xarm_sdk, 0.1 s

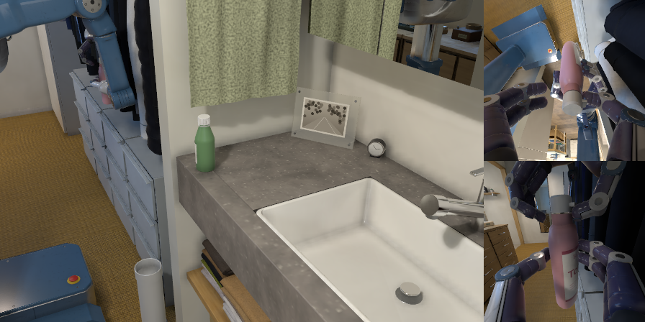R 480 99 971, 0 100 0, 100 0 0, 35, tips 0 -26 144, 12 26 146, -12 26 146. L 469 105 1020, -14 -35 -93, 93 -37 0, 46, tips 0 32 130, 12 -31 131, -12 -31 131. Camera 134 -1638 1495, 42 79 -45, 88 -47 0
right.set_servo_cartesian([480.2, 99.1, 971.3, -31.9, -89.8, -58.2])
right.set_gripper_position(237)
right.move_thumb(0.0, -25.9, 144.3)
right.move_index(11.5, 26.3, 146.3)
right.move_middle(-11.5, 26.4, 146.0)
left.set_servo_cartesian([469.5, 105.4, 1020.0, -179.8, 22.0, 68.5])
left.set_gripper_position(312)
left.move_thumb(0.0, 32.5, 129.8)
left.move_index(11.5, -31.0, 130.6)
left.move_middle(-11.5, -31.0, 130.6)

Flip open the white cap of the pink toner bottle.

right.set_servo_cartesian([480.2, 99.0, 971.6, -33.3, -89.8, -56.8])
right.set_gripper_position(139)
right.move_thumb(0.0, 2.2, 133.2)
right.move_index(11.5, 1.4, 137.3)
right.move_middle(-11.5, 2.4, 138.1)
left.set_servo_cartesian([466.5, 107.1, 1030.0, -179.8, 22.0, 68.5])
left.set_gripper_position(311)
left.move_thumb(0.0, 32.2, 129.6)
left.move_index(11.5, -31.2, 130.3)
left.move_middle(-11.5, -31.2, 130.3)
